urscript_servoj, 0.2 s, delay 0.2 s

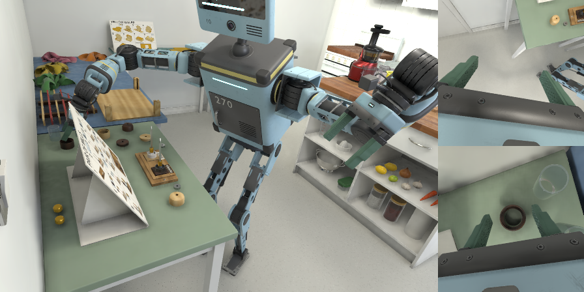R joints 116 63 -104 88 -118 61 65, 608 -493 66, 42 -26 -87, -50 -87 2, 71. L joints 117 67 -40 69 96 -115 -40, 497 527 389, 33 -39 -86, -76 -65 0, 110. Torso joints 404. Base. Camera 1127 622 678, -73 -48 -49, -60 80 11
servoj([2.0279, 1.1049, -1.8193, 1.5383, -2.0554, 1.0661, 1.1356]) # right
rq_move(90) # right
servoj([2.0357, 1.1736, -0.7011, 1.2113, 1.6688, -2.0064, -0.7045]) # left
rq_move(0) # left
set_torso([0.404])
set_base([0.000, 0.000, 0.0000])

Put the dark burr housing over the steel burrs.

servoj([1.9496, 1.0775, -1.8268, 1.5009, -2.1016, 0.9967, 1.1780]) # right
servoj([2.0355, 1.1743, -0.7008, 1.2123, 1.6694, -2.0065, -0.7041]) # left
